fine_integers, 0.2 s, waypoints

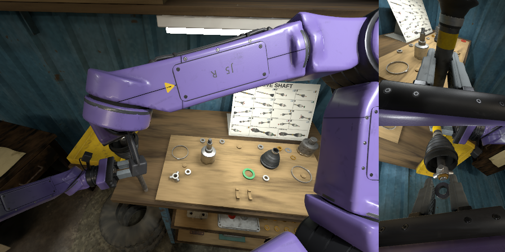R 439 6 420, 59 14 -80, -25 97 -2, 27. L 491 12 191, -16 -99 1, -99 16 0, 25. Base. Head -23 45. Camera 124 -31 713, 65 -28 -71, -40 -92 0
43918,629,42017,-3155,24763,847,2652,49146,1207,19129,10836,-12696,10953,2461,0,0,0,-4086,7850

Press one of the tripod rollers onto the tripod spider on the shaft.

43987,492,40403,-3001,24853,984,6,49183,1090,19112,10896,-12800,10908,1453,22,0,5,-3923,7853
